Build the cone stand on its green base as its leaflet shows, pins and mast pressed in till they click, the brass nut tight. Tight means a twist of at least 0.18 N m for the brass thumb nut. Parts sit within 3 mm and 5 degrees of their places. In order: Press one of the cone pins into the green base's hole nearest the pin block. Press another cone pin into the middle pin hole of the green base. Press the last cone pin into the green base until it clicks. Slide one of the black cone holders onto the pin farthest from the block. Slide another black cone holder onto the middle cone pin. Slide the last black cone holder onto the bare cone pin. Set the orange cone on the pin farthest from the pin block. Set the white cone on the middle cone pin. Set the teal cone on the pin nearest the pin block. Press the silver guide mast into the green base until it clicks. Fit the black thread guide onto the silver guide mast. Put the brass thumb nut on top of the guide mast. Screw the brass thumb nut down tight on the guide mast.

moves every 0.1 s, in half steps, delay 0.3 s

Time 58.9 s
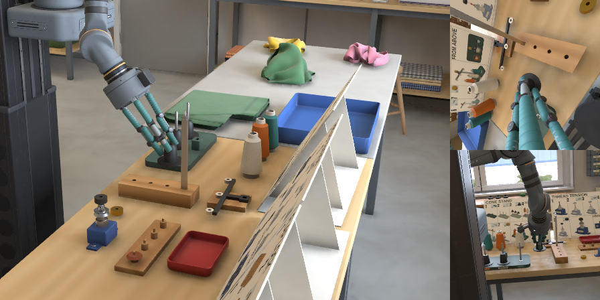C522 R469642622558579482438530427033e425530660

R486438574502484499500
R484478584502484499500
R482512582502486499500
R486524561
R492518538503496500500
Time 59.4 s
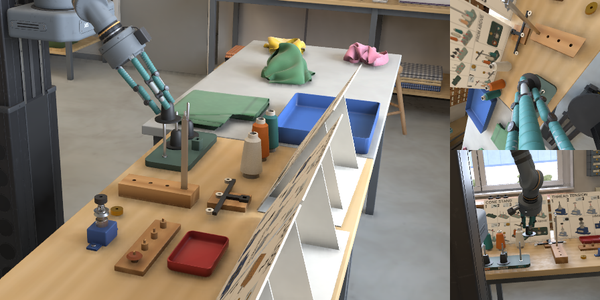C522 R466623635560579489447529421033e423514669

R497510518
R499504506501498502500
hold
hold
hold
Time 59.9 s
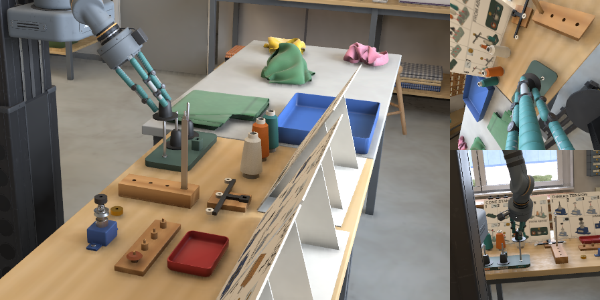C522 R464628647561579493451530418033e420514674

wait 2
R500504500500500503500
R502508499499500506500
R502516499499500506500
R500524500501500504500
R500530500
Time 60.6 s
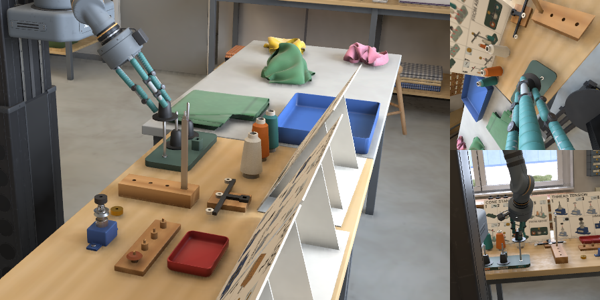C522 R464628647560580493451530418033e420514674

R499538498
R499552498
R500566500
R500570500
R498566501
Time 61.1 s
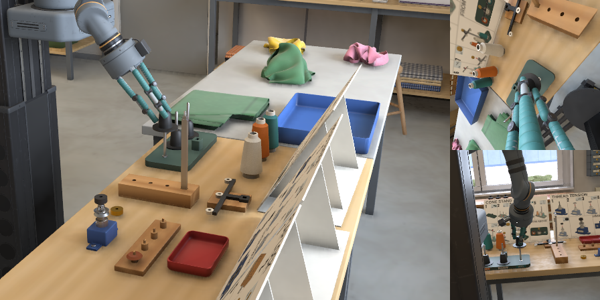C522 R464638647558581494451529418033e421522670

R498550501
R500534500
R500522500
R500516500
R500510500
